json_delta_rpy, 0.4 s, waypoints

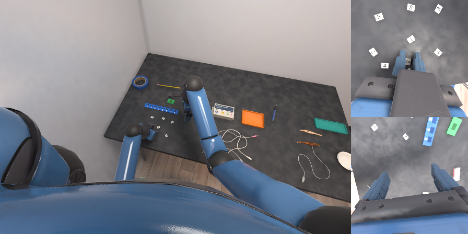R 523 43 131, 5 9 -100, 96 27 7, 94. L 419 205 17, 42 -17 -89, -38 -93 0, 20. Camera 95 13 819, 48 10 -87, 20 -98 0

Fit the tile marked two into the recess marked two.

{"right": {"position": {"x": 0.2, "y": 0.3, "z": -0.2}}, "left": {"position": {"x": 0.1, "y": 0.1, "z": -0.3}, "rotation": {"roll": 0.0, "pitch": 0.0, "yaw": -0.5}, "grip": 0.00}}
